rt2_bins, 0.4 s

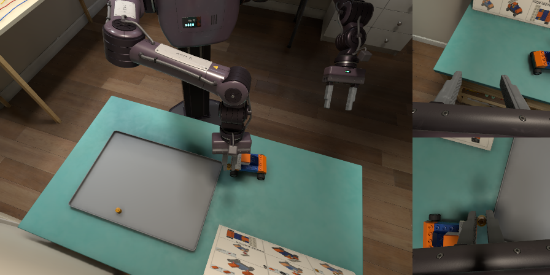R 603 0 127, 34 -6 -94, -18 -98 0, 14. L 493 394 201, 73 -24 -64, -31 -95 1, 60. Base. Camera 883 -130 807, -50 10 -86, 20 98 0

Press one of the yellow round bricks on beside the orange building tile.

0 120 180 119 127 127 103 238 128 128 128 128 128 128 117 128 128 128
